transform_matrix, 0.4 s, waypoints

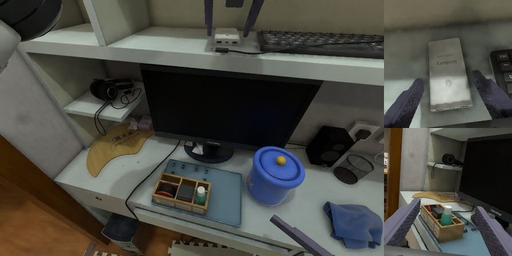R 282 -119 189, 50 86 0, 86 -50 0, 93. L 644 45 521, 70 7 -71, 10 -100 0, 84. Base. Head 14 42. Camera 151 20 607, 72 18 -67, 24 -97 0
right matrix: 0.001 0.865 0.502 0.282 0.000 -0.502 0.865 -0.119 1.000 -0.001 -0.001 0.189; gripper: 0.093
left matrix: 0.707 0.096 0.700 0.644 0.068 -0.995 0.067 0.045 0.704 0.000 -0.711 0.521; gripper: 0.084
base: 0.000 0.000 0.000
head: 0.244 0.733

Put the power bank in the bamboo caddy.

right matrix: -0.001 0.865 0.502 0.282 -0.002 -0.502 0.865 -0.119 1.000 0.000 0.002 0.189
left matrix: 0.705 0.095 0.703 0.654 0.069 -0.996 0.065 0.045 0.706 0.002 -0.709 0.508
